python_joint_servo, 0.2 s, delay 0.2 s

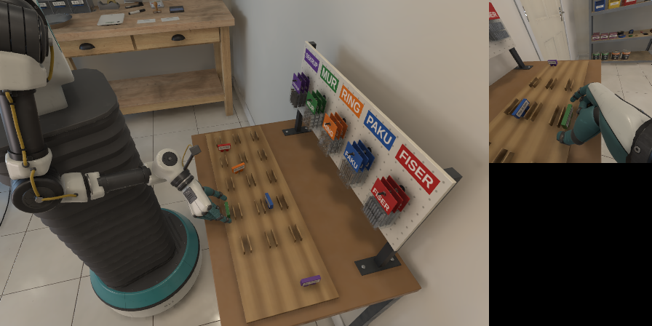R joints -25 9 99 -51 -64 153, 293 -414 41, 66 -26 -70, -37 -93 0, 47, tips 15 5 125, 15 89 126, 6 44 74, -10 40 66, -21 39 60. Torso joints 450. Base. Camera 89 -840 716, 38 59 -71, 84 -55 -1
arm.servo_j([-0.445, 0.154, 1.722, -0.896, -1.114, 2.666])
arm.gripper.move(0.047)
arm.move_thumb(0.015, 0.005, 0.125)
arm.move_index(0.015, 0.089, 0.126)
arm.move_middle(0.006, 0.044, 0.074)
arm.move_ring(-0.010, 0.040, 0.066)
arm.move_little(-0.021, 0.039, 0.060)
torso.move(0.450)
base.move(0.000, 0.000, 0.000)

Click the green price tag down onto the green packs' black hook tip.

arm.servo_j([-0.443, 0.156, 1.712, -0.897, -1.109, 2.673])
arm.gripper.move(0.031)
arm.move_thumb(0.016, 0.015, 0.125)
arm.move_index(0.015, 0.078, 0.126)
arm.move_middle(0.006, 0.044, 0.075)
